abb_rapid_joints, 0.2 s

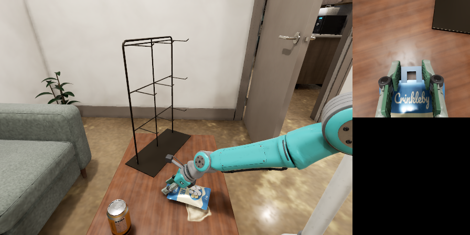R joints 33 26 30 34 -19 134, 898 -333 24, 62 -18 -76, -27 -96 1, 35. Camera 838 195 628, 4 -89 -46, -100 -5 0
MoveAbsJ [32.8,26.3,29.5,34.1,-19.4,134.2], vmax, fine, tool0;
g_MoveTo 35.4;

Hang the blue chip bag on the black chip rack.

MoveAbsJ [32.9,24.8,32.6,32.7,-20.3,135.6], vmax, fine, tool0;
g_MoveTo 35.1;
